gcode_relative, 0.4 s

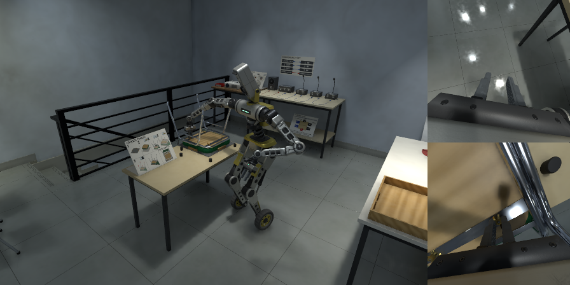R 254 -679 704, 0 0 -100, 100 -4 0, 13. L 329 268 720, 52 -7 -85, -14 -99 0, 34. Base. Camera 1430 1507 1720, -51 -76 -40, -83 56 0

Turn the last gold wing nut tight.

T1 G91 G1 X-0.4 Y-0.5 Z0.0 A0.1 B-0.1 C-11.5 S0.0
